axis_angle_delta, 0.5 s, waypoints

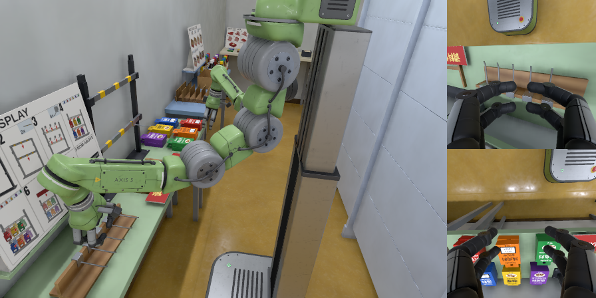R 329 -459 120, 17 0 -99, 0 100 0, 79, tips 18 -48 147, 18 47 147, -18 47 147, -18 -47 147. L 476 358 116, 0 -35 -94, 2 94 -35, 15, tips 18 15 131, 18 -15 131, -18 -16 131, -18 15 131. Base. Camera 97 903 698, 10 -88 -47, -99 -14 6

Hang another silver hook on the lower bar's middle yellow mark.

right position: 0.0 0.1 0.0; gripper: 7.9; thumb: 0.0 0.0 0.0; index: 0.0 0.1 -0.1; middle: 0.0 0.1 -0.1; ring: 0.0 0.0 0.0
left position: 0.8 6.0 -4.7; rotation: 0.96 -0.17 0.20 0.7; gripper: 1.5; index: 0.0 0.0 0.0; middle: 0.0 0.0 0.0; ring: 0.0 0.0 0.0
base: 0.0 0.0 0.0
